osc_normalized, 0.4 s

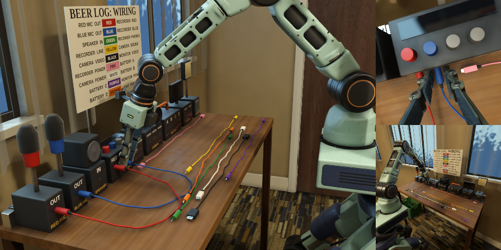R 628 190 62, 33 -1 -94, -1 -100 0, 24. Base. Camera 87 1077 480, 35 -89 -30, -93 -35 -3

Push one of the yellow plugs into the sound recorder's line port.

[-0.012, -0.003, 0.022, 0.000, 0.000, 0.014, 0.64, 0.000, 0.000, 0.000]
